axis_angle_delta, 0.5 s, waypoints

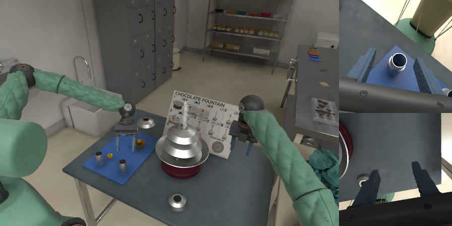R 707 -446 272, 1 0 -100, 1 -100 0, 54. L 589 61 142, -66 -38 -65, -51 86 1, 64. Base. Camera -51 -490 885, 76 38 -54, 46 -89 3

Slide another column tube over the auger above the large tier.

right position: 0.1 0.0 -0.1; rotation: -0.45 0.87 0.19 0.1
left position: -2.9 -0.2 -2.4; rotation: -0.21 0.28 0.94 15.1
base: 0.0 0.0 0.0
